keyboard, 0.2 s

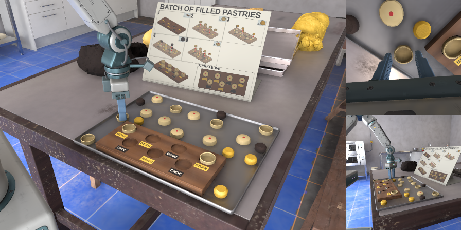R -153 447 755, 0 100 0, 21 0 -98, 43. Base. Camera 477, 0 52 85, 100 0 0

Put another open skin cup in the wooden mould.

> f5
